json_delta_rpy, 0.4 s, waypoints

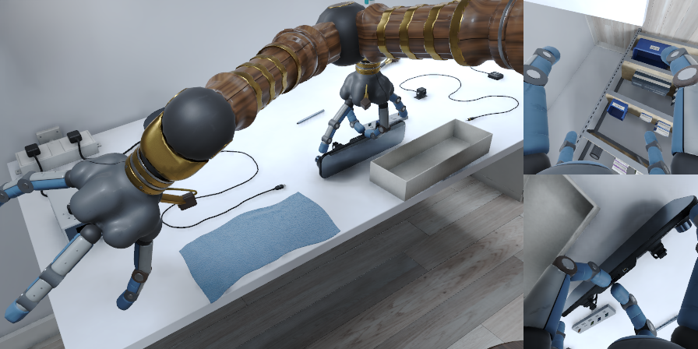R 692 67 71, 0 0 -100, 100 2 0, 8, tips 0 -14 161, 138 0 162, 0 13 161, -140 0 160. L 451 835 281, 41 65 -64, -47 -46 -76, 195, tips 0 110 179, 110 0 179, 0 -110 179, -110 0 179. Camera -112 824 712, 72 -40 -57, -53 -85 -8

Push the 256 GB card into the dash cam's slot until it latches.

{"right": {"position": {"x": 0.0, "y": -0.1, "z": 2.0}, "rotation": {"roll": 0.1, "pitch": -0.1, "yaw": 0.0}, "grip": 0.07, "thumb": {"thumb_x": 0.0, "thumb_y": -1.8, "thumb_z": 0.5}, "index": {"index_x": 7.5, "index_y": 0.0, "index_z": -3.6}, "middle": {"middle_x": 0.0, "middle_y": 2.7, "middle_z": 0.7}, "ring": {"ring_x": -4.3, "ring_y": 0.0, "ring_z": -1.9}}, "left": {"position": {"x": 0.1, "y": 0.4, "z": -0.5}}}
